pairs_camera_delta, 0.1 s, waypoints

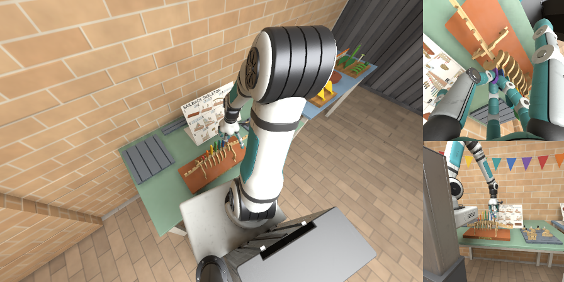R 86 -17 843, -2 56 83, -82 47 -33, 3, tips 0 -9 146, 93 -30 144, 6 8 147, -6 8 146, -96 -31 142. Base. Camera 913, 0 -56 -83

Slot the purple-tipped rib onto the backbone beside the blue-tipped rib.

position x=+0 y=+4 z=+7 rotation rx=+0.6 ry=+0.1 rz=-0.7 grip=-3 thumb thumb_x=+0 thumb_y=+13 thumb_z=-9 index index_x=+1 index_y=+0 index_z=+0 middle middle_x=-8 middle_y=-10 middle_z=-8 ring ring_x=+9 ring_y=-10 ring_z=-8 little little_x=+0 little_y=+0 little_z=+0 | base forward=+0 left=+0 turn_left=+0.0
